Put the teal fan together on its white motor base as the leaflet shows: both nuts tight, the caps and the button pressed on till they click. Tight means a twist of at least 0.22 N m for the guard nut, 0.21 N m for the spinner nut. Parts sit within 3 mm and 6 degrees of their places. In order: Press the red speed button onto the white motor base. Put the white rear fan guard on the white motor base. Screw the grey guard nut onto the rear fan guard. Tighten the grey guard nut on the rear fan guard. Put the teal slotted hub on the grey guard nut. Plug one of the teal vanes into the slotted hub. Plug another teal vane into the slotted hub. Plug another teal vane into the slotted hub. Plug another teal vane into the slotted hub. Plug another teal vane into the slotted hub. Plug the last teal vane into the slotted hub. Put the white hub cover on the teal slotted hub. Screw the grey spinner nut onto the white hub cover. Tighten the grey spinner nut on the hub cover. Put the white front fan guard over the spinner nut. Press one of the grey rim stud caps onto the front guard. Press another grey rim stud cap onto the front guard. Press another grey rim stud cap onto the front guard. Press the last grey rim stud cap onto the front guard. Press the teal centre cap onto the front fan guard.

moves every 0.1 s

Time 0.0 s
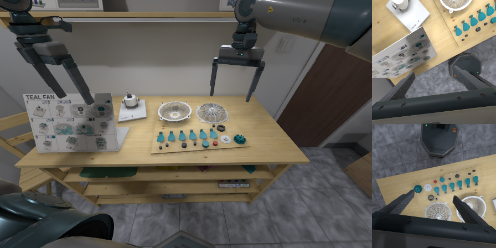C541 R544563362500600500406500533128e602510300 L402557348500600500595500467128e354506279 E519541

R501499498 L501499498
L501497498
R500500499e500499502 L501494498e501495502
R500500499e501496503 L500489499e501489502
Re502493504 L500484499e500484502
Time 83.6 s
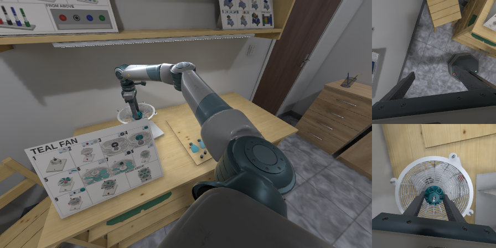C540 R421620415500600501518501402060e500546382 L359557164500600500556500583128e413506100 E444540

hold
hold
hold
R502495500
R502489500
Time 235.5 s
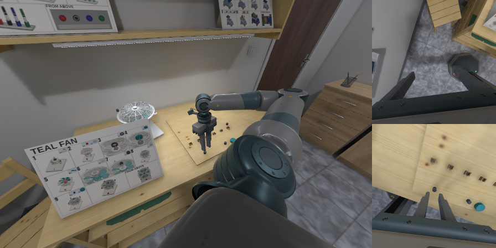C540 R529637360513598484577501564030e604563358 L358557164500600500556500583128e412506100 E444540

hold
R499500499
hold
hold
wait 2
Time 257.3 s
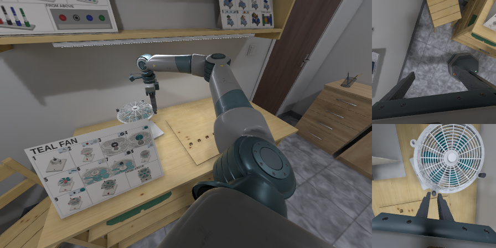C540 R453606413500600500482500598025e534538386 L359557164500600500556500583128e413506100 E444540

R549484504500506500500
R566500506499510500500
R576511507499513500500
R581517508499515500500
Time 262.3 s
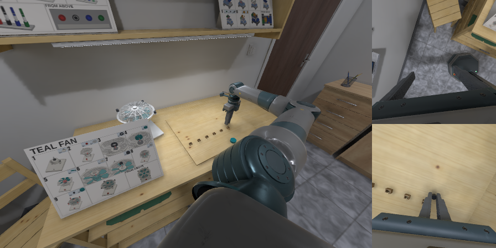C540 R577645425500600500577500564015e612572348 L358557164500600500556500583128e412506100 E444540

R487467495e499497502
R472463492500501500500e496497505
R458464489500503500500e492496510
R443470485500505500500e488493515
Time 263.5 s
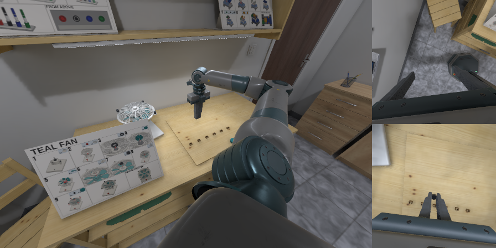C540 R520622410501600501586499550015e592559368 L358558164500600500556500583128e412506100 E444540

R424480479500507501500
R424480479500507501500
R424480478500507501500
R423480479500507501500
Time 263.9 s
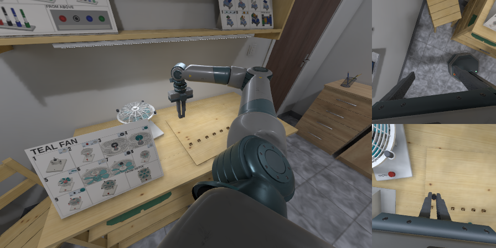C540 R491614403501600501591499542015e574549378 L358558164500600500556500583128e412506100 E444540

R423480479500507501500e433468520
R423480479500507501500e431468516
R424480479500508501500
R424479479500508501500
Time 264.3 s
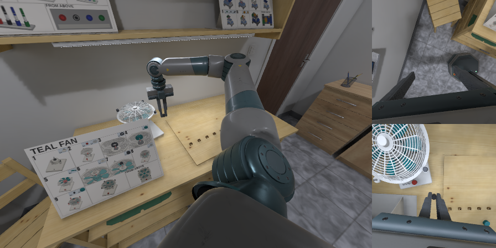C540 R468608397501600500594499535015e552538384 L359557164500600500556500583128e412506100 E444540

R424481479500508501500
R423484479500507500500
R423487480500507501500
R427491480500507501500e426487492
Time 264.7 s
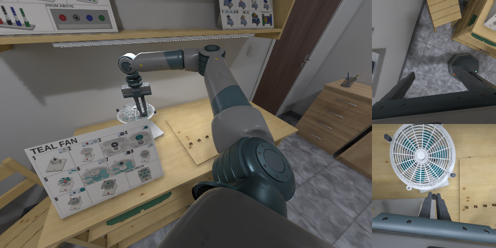C540 R439602390501600500597499525015e527531385 L359557164500600500556500583128e412506100 E444540

R434495482501507501500e434489489
R446501485501506501500
R458507488501505501500
R473511493
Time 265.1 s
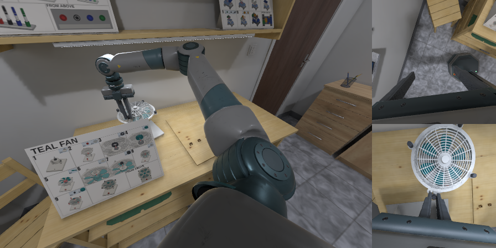C540 R421603385501600500598499518015e507529381 L359557164500600500556500583128e413506100 E444540

R484513496
R494512498
R499508499
R501505500
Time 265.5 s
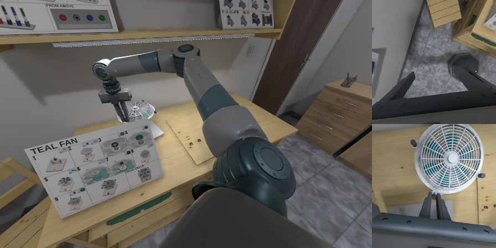C540 R418607384500600501598499518015e503531381 L359557164500600500556500583128e413506100 E444540

hold
hold
R501500500
R501500500
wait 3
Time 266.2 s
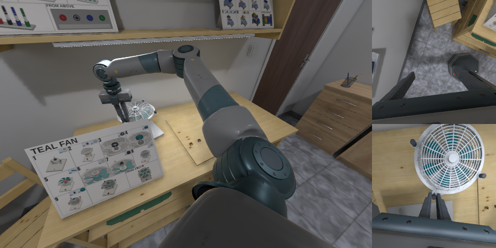C540 R418608384500600501598500518015e503531381 L359557164500600500556500583128e413506100 E444540

hold
R502499501
R503500501
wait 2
R501499500
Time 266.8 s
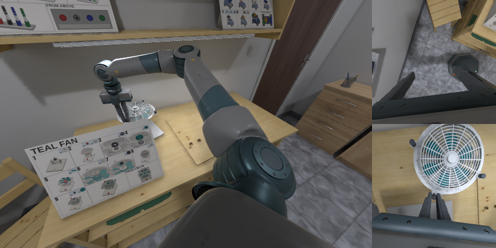C540 R418608384500600501598500518015e503531381 L359557164500600500556500583128e413506100 E444540

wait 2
R501501500
R501502500499500500500
R501505500
R501508500
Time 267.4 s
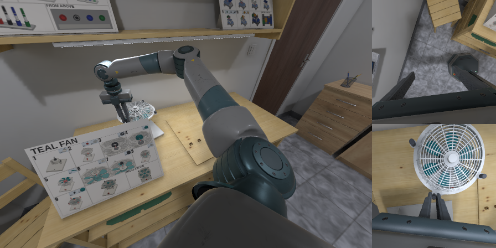C540 R418609384501600500598500518015e503532381 L359557164500600500556500583128e413506100 E444540

R501512500
R502514500
R502513500
R501511500
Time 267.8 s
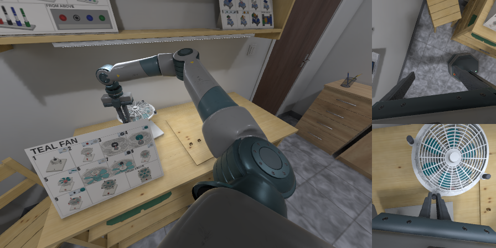C540 R418613384501600500598499518015e503534381 L359557164500600500556500583128e413506100 E444540

R501506500
R501506500
hold
hold
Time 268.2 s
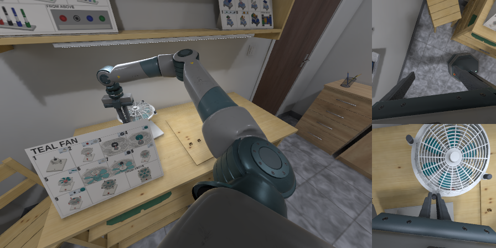C540 R418614385500600500598500518015e502535382 L359558164500600500556500583128e412506100 E444540

R501502500
R501499500
R501497500
R501496500
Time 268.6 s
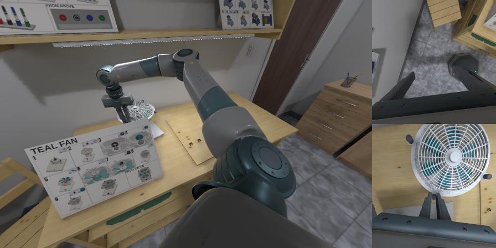C540 R418613385501600500598499518015e502534381 L359557164500600500556500583128e412506100 E444540

hold
hold
R501496499500500501510
R501496499500500501508
hold
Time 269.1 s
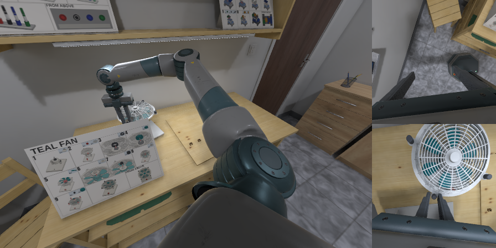C540 R418613384500600499598500518023e503534381 L359557164500600500556500583128e413506100 E444540

hold
R501499500
R501494500
R502486500
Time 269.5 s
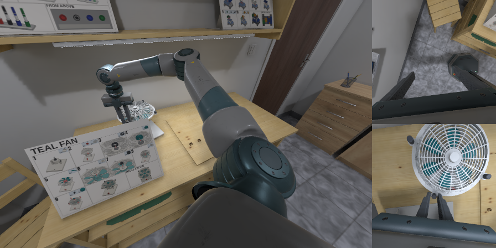C540 R418612384500600499598500518023e503534381 L359557164500600500556500583128e413506100 E444540

R506475500
R514468500500500500529
R531471500e527485503
R549480500
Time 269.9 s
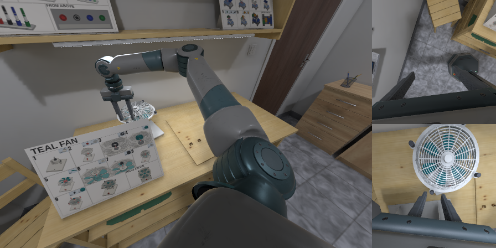C540 R421604384500600500598500518046e508530382 L359557164500600500556500583128e413506100 E444540

R565494500
R573504500
R577511500
R578513499
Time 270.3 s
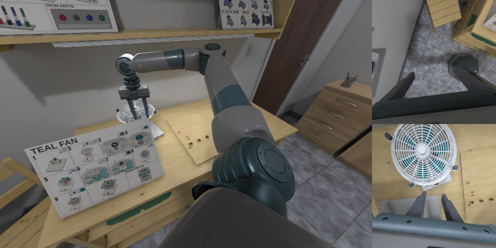C540 R444603384499600500598501518052e530531385 L359557164500600500556500583128e412506100 E444540

R579515499
R579515498e574523494
R579516499e573524489
R578516498
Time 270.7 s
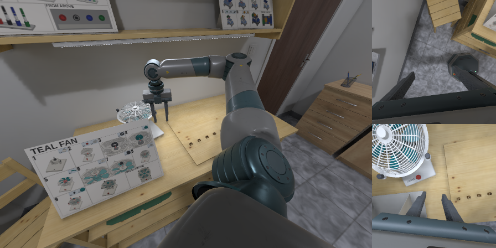C540 R470608384499600500598501518052e556539383 L359557164500600500556500583128e412506100 E444540

R578516499
R578516499
R578515499
R578515498
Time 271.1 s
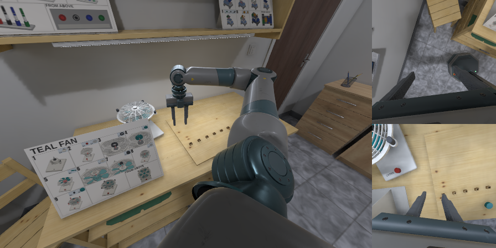C540 R492613384499600500598501518052e581551375 L359557164500600500556500583128e412506100 E444540

R577515498
R578516498e558544454
R578516499
R577517499e553530446
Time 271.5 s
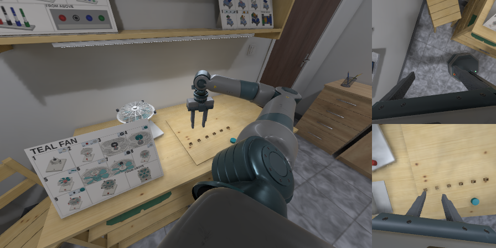C540 R518618384499600500598501518052e602566360 L358557164500600500556500583128e412506100 E444540

R577516499e550513444
R578515498e550495441
R579514499e545494440
R578514499e538500441
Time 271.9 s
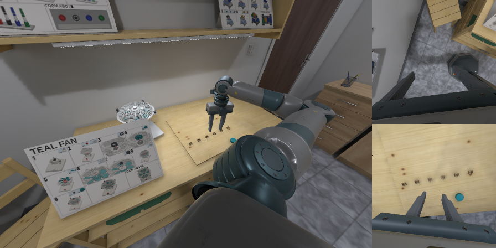C540 R547624384499600499598501518052e619568340 L358557164500600500556500583128e412506100 E444540

R573514499e531506445
R566515499e524508451
R555518499
R542519499
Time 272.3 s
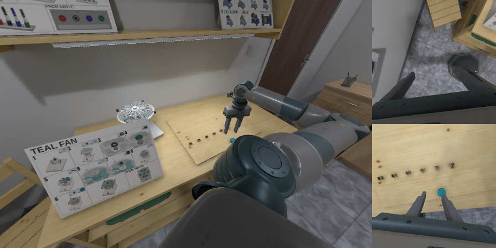C540 R567629384499600500598501518052e628571323 L358557165500600500556500583128e411506101 E444540

R526520499
R512518500
R504514499
R501509500
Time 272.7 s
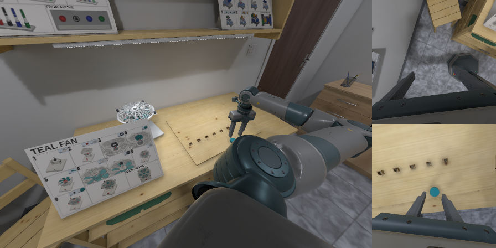C540 R576636384500600500598500518052e629572318 L358557164500600500556500583128e411506101 E444540

hold
hold
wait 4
R499500499
hold
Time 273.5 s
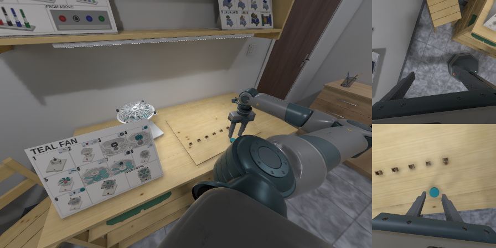C540 R576637383500600500598500518052e629572318 L358557164500600500556500583128e411506101 E444540

hold
hold
R501505500e499505500
R501511500e499508499
